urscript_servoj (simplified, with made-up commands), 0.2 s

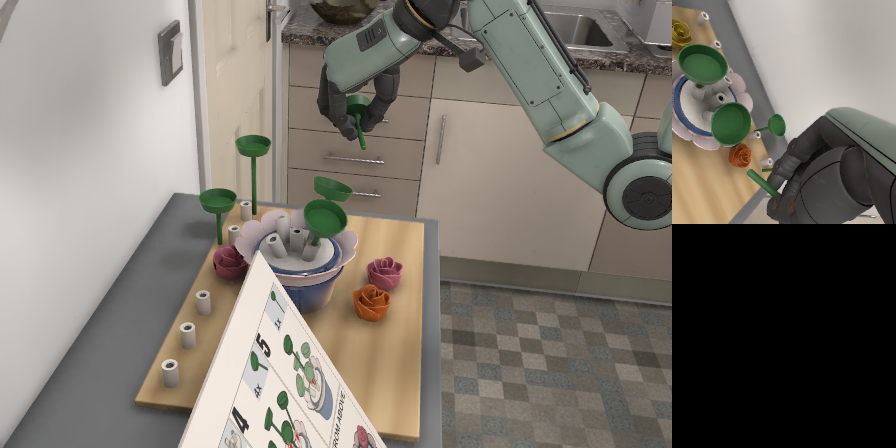R joints 0 17 121 -2 -100 -39, 617 -16 221, 11 -40 -91, 87 48 -10, 3, tips 19 45 149, 31 67 150, 8 66 150, -14 51 67. Torso joints 788. Camera 359 838 603, 27 -81 -52, -94 -34 5
servoj([-0.0032, 0.2944, 2.1087, -0.0313, -1.7399, -0.6775])
rq_move(249)
set_thumb([0.019, 0.045, 0.149])
set_index([0.031, 0.067, 0.150])
set_middle([0.008, 0.066, 0.150])
set_ring([-0.014, 0.051, 0.067])
set_torso([0.788])

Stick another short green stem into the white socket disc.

servoj([0.0227, 0.1686, 2.1409, -0.0441, -1.6276, -0.6799])
rq_move(255)
set_thumb([0.020, 0.055, 0.146])
set_index([0.030, 0.061, 0.148])
set_middle([0.007, 0.061, 0.147])
set_ring([-0.014, 0.051, 0.068])
